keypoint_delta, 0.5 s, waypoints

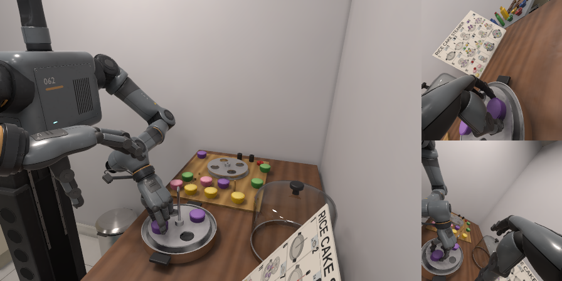R -183 212 391, 35 86 37, 60 -50 62, 96, tips 17 -13 122, 29 106 123, 6 107 125, -18 107 121. L -139 480 593, 14 99 8, -66 3 75, 28, tips 17 -16 124, 26 -74 125, 6 -45 63, -14 -43 56. Base. Camera 544, 0 35 94, 100 -1 0

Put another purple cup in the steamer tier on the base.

R500500500 L500502500510500488490501510t501497500i500503500m500500500r500500500 B500500500
